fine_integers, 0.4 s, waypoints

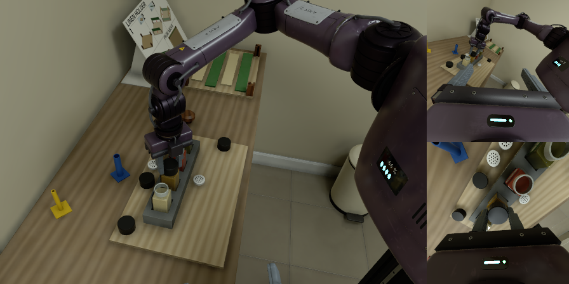R 449 -361 128, 0 0 -100, -92 -39 0, 43. L 396 68 370, -18 -97 -16, -89 9 44, 110. Camera 473 238 805, -16 -70 -70, -99 16 7
44898,-36141,12842,-26174,17359,25,4324,39564,6802,36965,14253,-10736,6799,11000

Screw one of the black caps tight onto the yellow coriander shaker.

44908,-36162,12729,-15584,27282,-7,3845,39568,6785,36978,14249,-10742,6809,11000
